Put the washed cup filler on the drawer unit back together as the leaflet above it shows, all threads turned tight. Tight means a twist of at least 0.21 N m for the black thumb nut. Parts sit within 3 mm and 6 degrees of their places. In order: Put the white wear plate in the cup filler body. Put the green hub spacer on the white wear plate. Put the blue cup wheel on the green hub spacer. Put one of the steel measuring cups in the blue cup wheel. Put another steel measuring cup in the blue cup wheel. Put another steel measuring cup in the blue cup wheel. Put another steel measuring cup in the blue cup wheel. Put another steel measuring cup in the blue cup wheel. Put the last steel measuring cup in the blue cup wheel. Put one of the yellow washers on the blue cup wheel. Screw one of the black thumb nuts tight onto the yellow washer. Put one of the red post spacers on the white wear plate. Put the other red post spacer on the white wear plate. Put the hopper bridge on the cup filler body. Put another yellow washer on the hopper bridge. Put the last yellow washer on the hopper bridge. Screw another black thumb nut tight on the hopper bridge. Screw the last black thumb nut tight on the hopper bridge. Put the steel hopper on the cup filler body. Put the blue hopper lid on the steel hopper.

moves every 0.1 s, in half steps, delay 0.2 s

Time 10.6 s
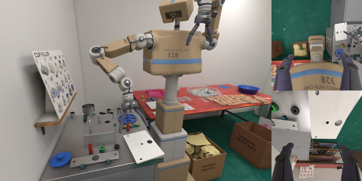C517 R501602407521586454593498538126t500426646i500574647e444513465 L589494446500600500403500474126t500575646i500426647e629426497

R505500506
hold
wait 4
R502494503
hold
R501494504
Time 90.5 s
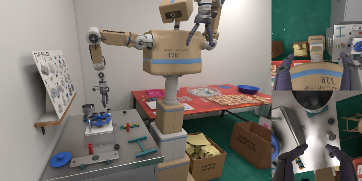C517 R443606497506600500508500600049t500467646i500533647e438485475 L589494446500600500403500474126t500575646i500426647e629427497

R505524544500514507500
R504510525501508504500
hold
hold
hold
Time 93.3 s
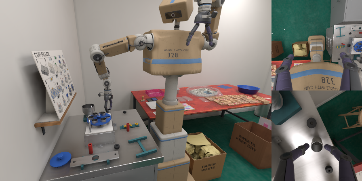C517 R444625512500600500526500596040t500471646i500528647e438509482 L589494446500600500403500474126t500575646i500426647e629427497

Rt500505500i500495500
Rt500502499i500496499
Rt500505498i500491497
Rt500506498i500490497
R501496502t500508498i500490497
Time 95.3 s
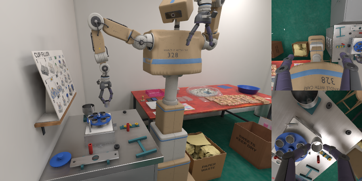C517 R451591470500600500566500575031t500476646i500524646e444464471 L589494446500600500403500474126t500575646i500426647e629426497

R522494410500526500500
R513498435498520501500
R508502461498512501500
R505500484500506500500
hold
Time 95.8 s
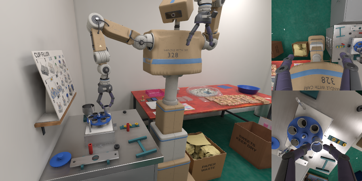C517 R455590449500600500579500561031t500476646i500524646e443468468 L589494446500600500403500474126t500575646i500426647e629426497

hold
hold
hold
R501510504
R501522504
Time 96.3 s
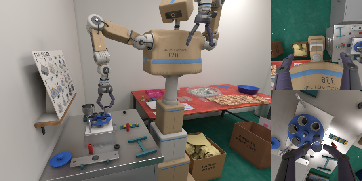C517 R455590448500600500580500560031t500476646i500524646e443469468 L589494446500600500403500474126t500575646i500426647e629426497

R501526504
R501522502
R501520502
R502520503
R502522503
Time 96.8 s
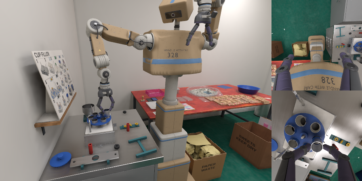C517 R455597448500600500580500560031t500476646i500524646e441476468 L589494446500600500403500474126t500575646i500426647e629426497

R502526503
R501526502
R500520503
R501510504
hold
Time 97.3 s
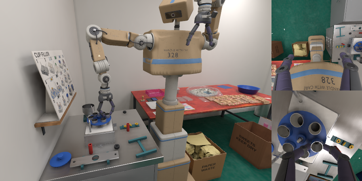C517 R455604448500600500580500560031t500476646i500524646e440484469 L589494446500600500403500474126t500575646i500426647e629426497

hold
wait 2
Rt500505499i500492498
Rt500502500i500497500
Rt500499500i500501500
Rt500497500i500503500
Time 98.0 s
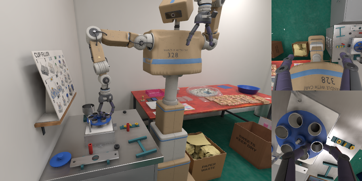C517 R455604448500600500580500560031t500476646i500524646e440484469 L589494446500600500403500474126t500575646i500426647e629426497

Rt500495500i500505500
Rt500493500i500506500
Rt500495500i500504500
Rt500498500
R501496502
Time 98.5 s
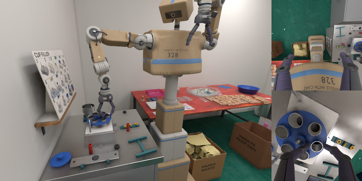C517 R455604448500600500580500560041t500471646i500529647e440484469 L589494446500600500403500474126t500575646i500426647e629426497

R501486502
R504474502t500506500i500495500
R513470508497500500500t500504499i500494499
R527470512495500496500t500504500i500495500
R549480521490498493500t500504499i500495499
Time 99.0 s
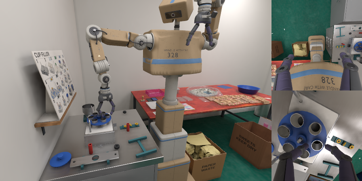C517 R455602448500600500580500560043t500470646i500530647e440482468 L589494446500600500403500474126t500575646i500426647e629426497

R570494530483496488500t500500501i500500501
R585514539480496483500t500500501i500501500
R587532542480496483500t500499500i500501500
R587544542480498483500
R585550539482498486500
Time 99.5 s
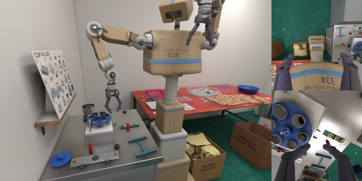C517 R471601455510599488578500562035t500474647i500525647e439483470 L589494446500600500403500474126t500575646i500426647e629426497

R587554539484498489500
R583554537488500491500
R581550534491500492500
R572542528494500495500
R553528523495500496500
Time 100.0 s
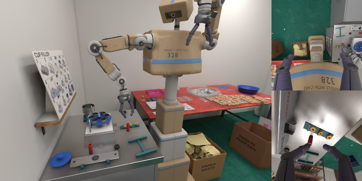C517 R493615463520595475578500563035t500474646i500525646e439510478 L589494446500600500403500474126t500575646i500426647e629426497

R532516516
R516506508
hold
R501498502
hold
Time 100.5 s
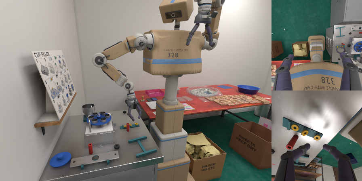C517 R503621467522594473577500563035t500474646i500525646e442520482 L589494446500600500403500474126t500575646i500426647e628426497

hold
R501504502
R501514502500498500500
R501526502
R501534502
R501530502
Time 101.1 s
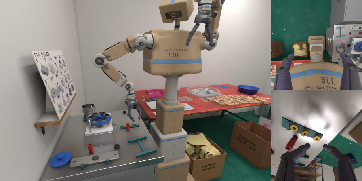C517 R503622467522594473577500564035t500474646i500525646e443521483 L589494446500600500403500474126t500575646i500426647e628426497

R501520504
R500514503
R501512504
R501506502
hold
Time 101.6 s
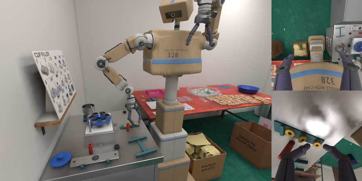C517 R503630467523594473577500564035t500474646i500525646e445525484 L589494446500600500403500474126t500575646i500426647e628426497

R501498502
Rt500505500i500495500
R502498503497500500500
Rt500505500
R501496502500500500500t500505500i500495500
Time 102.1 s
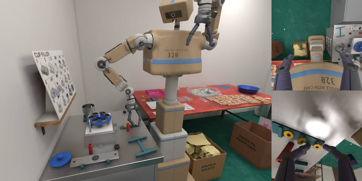C517 R503631467523593472577500564028t500477646i500522646e445526484 L589494446500600500403500474126t500575646i500426647e628426497

R501496502t500505500
Rt500505500i500495500
Rt500501500i500499500
Rt500503499i500494498
R501496504t500505498i500491497
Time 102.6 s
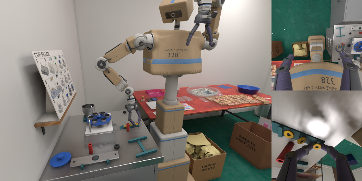C517 R503631467523593472577500564019t500482646i500519647e445526484 L589494446500600500403500474126t500575646i500426647e628426497

R501486504i500492497
R498476501t500506498i500491497
R481464494497498500500
R462456489496496498500
R440448480498494497500
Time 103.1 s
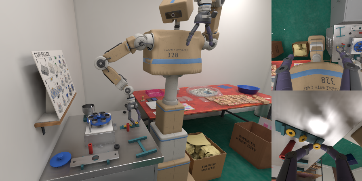C517 R501627466523593472577500564018t500483646i500517646e443522483 L589494446500600500403500474126t500575646i500426647e628426497

R427442473498492497500
R418436472498492497500
R420434470499492498500
R420434470500492500500
R421434469500494500500
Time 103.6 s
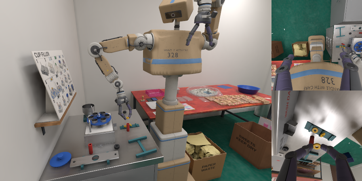C517 R482612459527592472572500569018t500483646i500517646e438498474 L589494446500600500403500474126t500575646i500426647e628426497

R420434470501496502500
R418436472501496502500
R414446472501498502500
R408456472502500503500
R411466475
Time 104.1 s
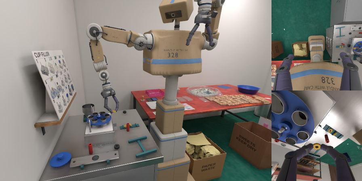C517 R463597452527593474570500572018t500483646i500517646e441478468 L589494446500600500403500474126t500575646i500426647e629426497

R421474479498502501500
R445482487498504501500
R465486494
R486492498
hold
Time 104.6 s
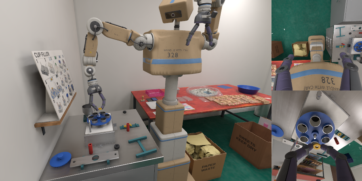C517 R444591446525593474571500570018t500483646i500517646e443471467 L589494446500600500403500474126t500575646i500426647e629426497

hold
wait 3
R501496504
hold
hold
R502498503
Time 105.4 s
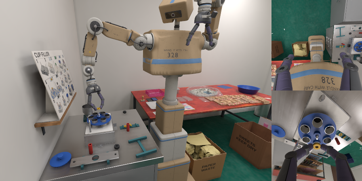C517 R442590446525593474571500570018t500483646i500517646e443470468 L589494446500600500403500474126t500575646i500426647e629426497

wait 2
R502504503
R502514503
R502520503502500499500
R501522502
R501520502
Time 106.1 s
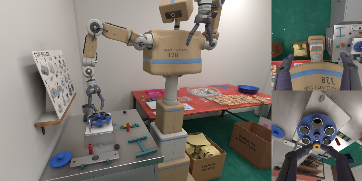C517 R442593446525593474571500570018t500483646i500517646e442472468 L589494446500600500403500474126t500575646i500426647e629426497

R502516503
R502514503
R502510503498500501500
R502504503
R502500503
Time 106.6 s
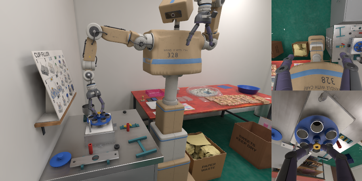C517 R442598446525593475571499570018t500483646i500517646e441477469 L589494446500600500403500474126t500575646i500426647e629426497

hold
hold
R502502503
R502508503
R501512502
R501510502t500504498i500494498
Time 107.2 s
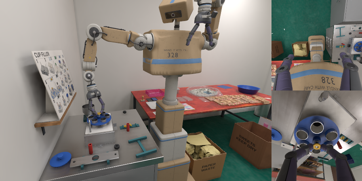C517 R442599446525593475571500570018t500483646i500517646e440479469 L589494446500600500403500474126t500575646i500426647e629426497

R502504503t500501500i500498500
Rt500499500i500501500
Rt500497500i500503500
Rt500495500i500505500
Rt500492500i500507500
